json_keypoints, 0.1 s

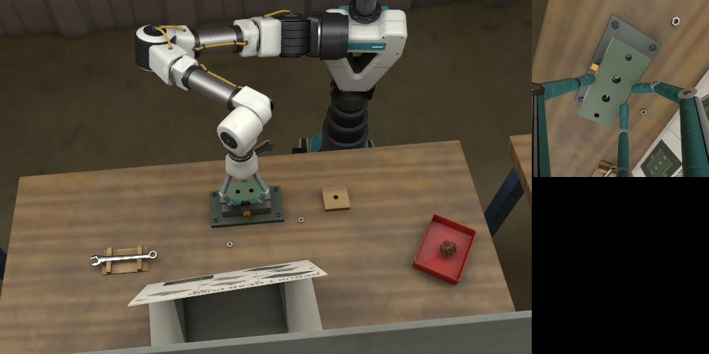R 496 -318 93, 0 0 -100, 99 10 0, 50, tips 0 -49 199, 19 15 197, -15 16 197. Base. Camera 1268 -207 1423, -53 -4 -85, -4 100 -2
{"arm": {"points": [495.1, -317.1, 212.8, 460.6, -321.2, 92.7, 530.6, -314.0, 92.9], "thumb": [0.0, -48.7, 198.8], "index": [19.1, 15.0, 196.9], "middle": [-15.0, 15.8, 196.8]}, "base": [0.0, 0.0, 0.000]}

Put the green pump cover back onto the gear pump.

{"arm": {"points": [494.5, -316.9, 209.3, 467.0, -320.5, 89.3, 522.5, -314.8, 89.4], "thumb": [0.0, -7.3, 190.0], "index": [17.2, -11.1, 191.8], "middle": [-12.6, -13.7, 190.6]}}
